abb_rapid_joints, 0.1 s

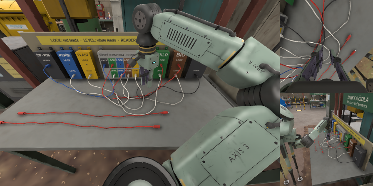R joints 68 119 -62 108 123 -105 108, 614 -36 142, 5 -6 -100, -84 -55 -1, 21. Torso joints 522. Base. Head 0 42. Camera 240 0 408, 74 0 -67, 0 -100 0
MoveAbsJ [68.5,118.8,-61.8,108.0,123.0,-105.1,107.6], vmax, fine, tool0;
g_MoveTo 20.7;
Set_torso [521.5];
Set_base [0.0,0.0,0.0];
Set_head [0.1,42.0];

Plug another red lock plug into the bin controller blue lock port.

MoveAbsJ [73.9,115.7,-60.3,111.7,122.2,-106.4,114.5], vmax, fine, tool0;
Set_base [0.1,0.0,0.0];
